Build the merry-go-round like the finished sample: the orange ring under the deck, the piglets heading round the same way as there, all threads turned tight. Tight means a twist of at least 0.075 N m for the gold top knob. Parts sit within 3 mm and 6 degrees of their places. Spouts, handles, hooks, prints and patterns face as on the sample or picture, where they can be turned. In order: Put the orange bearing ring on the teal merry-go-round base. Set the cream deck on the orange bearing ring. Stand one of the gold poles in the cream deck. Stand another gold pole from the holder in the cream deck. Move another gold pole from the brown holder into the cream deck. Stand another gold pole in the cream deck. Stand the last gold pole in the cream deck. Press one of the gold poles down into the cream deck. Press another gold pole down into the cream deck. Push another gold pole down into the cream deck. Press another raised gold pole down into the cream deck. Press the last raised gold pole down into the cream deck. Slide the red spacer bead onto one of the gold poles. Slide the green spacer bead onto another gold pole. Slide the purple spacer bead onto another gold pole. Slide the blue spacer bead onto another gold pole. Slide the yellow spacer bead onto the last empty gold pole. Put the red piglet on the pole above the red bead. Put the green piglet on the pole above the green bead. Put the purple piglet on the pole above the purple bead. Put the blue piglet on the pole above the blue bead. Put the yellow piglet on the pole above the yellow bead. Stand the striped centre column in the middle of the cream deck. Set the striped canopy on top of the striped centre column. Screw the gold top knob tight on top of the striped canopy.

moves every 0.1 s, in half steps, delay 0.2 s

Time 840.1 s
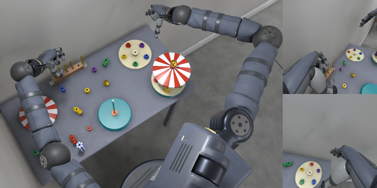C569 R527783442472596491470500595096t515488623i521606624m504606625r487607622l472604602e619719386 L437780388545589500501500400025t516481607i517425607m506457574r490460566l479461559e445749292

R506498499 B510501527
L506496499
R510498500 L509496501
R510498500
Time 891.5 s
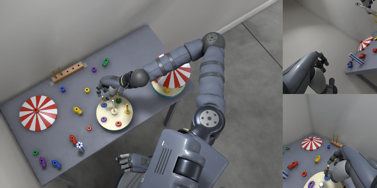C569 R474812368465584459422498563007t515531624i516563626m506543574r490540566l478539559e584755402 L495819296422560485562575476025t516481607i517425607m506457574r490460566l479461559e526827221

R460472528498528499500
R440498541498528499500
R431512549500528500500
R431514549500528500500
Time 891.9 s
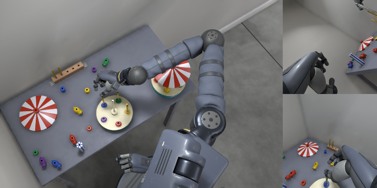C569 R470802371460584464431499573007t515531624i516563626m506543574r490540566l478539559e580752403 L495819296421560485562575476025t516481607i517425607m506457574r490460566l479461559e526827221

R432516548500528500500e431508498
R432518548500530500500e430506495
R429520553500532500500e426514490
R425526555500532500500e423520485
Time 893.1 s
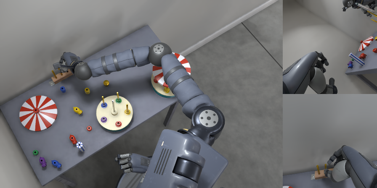C569 R424819405446584494490500600007t515531624i516563626m506543574r490540566l478539559e531763393 L494819296421560485562575476025t516481607i517425607m506457574r490460566l479461559e526827221

R500512503
hold
hold
hold
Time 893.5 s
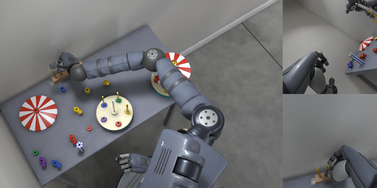C569 R421824408446584498495500600007t515531624i516563626m506543574r490540566l478539559e527766390 L494819296421560485562575476025t516481607i517425607m506457574r490460566l479461559e526827221

R500506497
R501512498t500503500i500495500
Rt500504500
R500502500i501494500
Rt500504500i501494500
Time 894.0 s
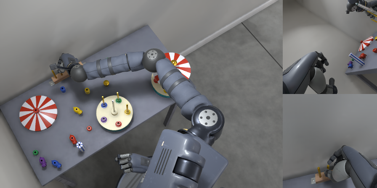C569 R421825407446584497495500600006t515531624i516562626m506543574r490540566l478539559e527767389 L494819296421560485562575476025t516481607i517425607m506457574r490460566l479461559e526827221

Rt500503500i501494500
Rt500504500i501494499
Rt500503499
Rt501508497i501492496m500500498r500500498l501500498
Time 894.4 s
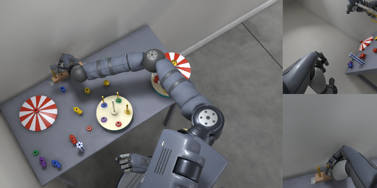C569 R421825407446584498495500600000t515535624i516556626m506543574r490540566l478539559e527767389 L494819296421560485562575476025t516481607i517425607m506457574r490460566l479461559e526827221

Rt501513495i501488495m500500497r500500497
Rl501501497
Ri502488496m500500497r500500497
Ri502487495m500500497r500500497l500500498
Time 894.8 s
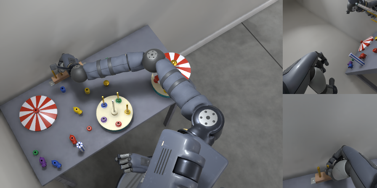C569 R421825407446584498495500600000t515536624i516554625m506544572r490540564l479539558e527767389 L494819296421560485562575476025t516481607i517425607m506457574r490460566l479461559e526827221

Rm500500497l500500498
Rm500500497r500500497l500500498
hold
R500496500t502512496m501500497r500501497l500501498
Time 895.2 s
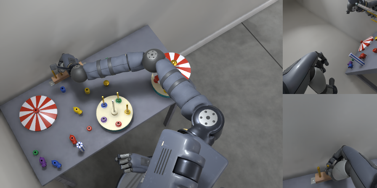C569 R421825407446584498495500600000t515536624i516554625m506544568r490540560l479540555e527767389 L494819296421560485562575476025t516481607i517425607m506457574r490460566l479461559e526827221

R500474500
R500448500m500500497l500501498e503468510
R502434497500498500500r499501498l500501498
R506434492500494500500
R510454482500484500500m500501498
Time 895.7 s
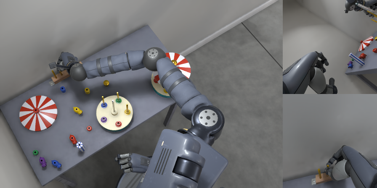C569 R421820407445584497495500600000t515536624i516554625m507544565r491541558l479541552e528764390 L494819296421560485562575476025t516481607i517425607m506457574r490460566l479461559e526827221

R512476476500474500500
R514488473498470499500r500502499
R516490470498468499500e538486519
R517490468500468500500e535488517
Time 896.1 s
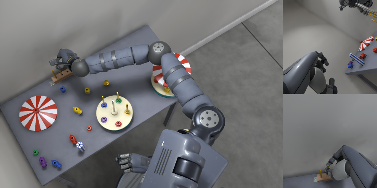C569 R423810404446584492484500599000t515536624i516554625m506545563r490542556l478542551e533759394 L494819296421560485562575476025t516481607i517425607m506457574r490460566l479461559e526827221

R517490468500466500500e531490515
R517488465500464500500e534490514
R518488464500462500500e532490513
R519488462500462500500e531484512
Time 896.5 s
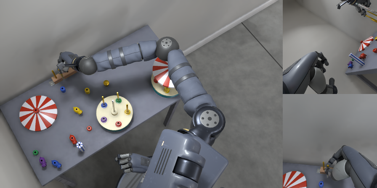C569 R427808396450584479461500592000t515536624i516554625m506545562r490543555l478542551e540757398 L494819296421560485562575476025t516481607i517425607m506457574r490460566l479461559e526826221

R519488462498462499500
R519488462498462499500
R519488462500462500500
R518490461499462502500
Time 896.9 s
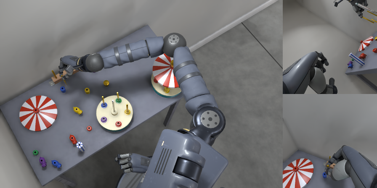C569 R431805388458584466437500577000t515536624i516554625m506545562r490543555l478542551e546754400 L494819296421560485562575476025t516481607i517425607m506457574r490460566l479461559e526827221

R518490461500462500500
R519490462500460500500
R519488462500460500500
R521490463498462499500
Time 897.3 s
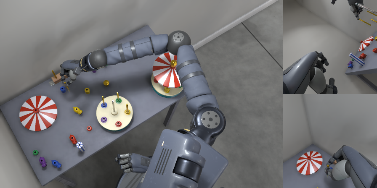C569 R435803380467584456420500560000t515536624i516554625m506545562r490543555l478542551e550752401 L494819296421560485562575476025t516481607i517425607m506457574r490460566l479461559e526827221

R523492464498462499500
R523494467500460500500
R525494468500460500500
R526496467500460500500
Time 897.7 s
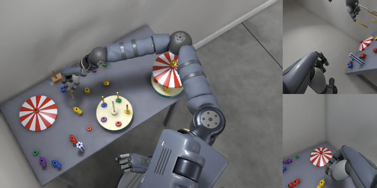C569 R441801371484584448405501531000t515536624i516554625m506545562r490543555l478542551e551754401 L494819296421560485562575476025t516481607i517425607m506457574r490460566l479461559e526827221

R527498468500460500500e497512498
R530500472500462500500
R530500475500462500500
R533502474500462500500
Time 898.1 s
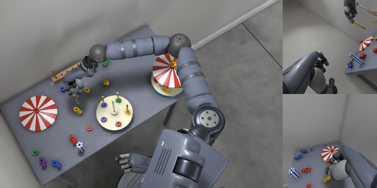C569 R447800364499584445400500502000t515536624i516554625m506545562r490543555l478542551e550757401 L494819296421560485562575476025t516481607i517425607m506457574r490460566l479461559e526827221

R534504475500462500500
R536506476500460500500
R537506479500460500500
R538508480501462498500
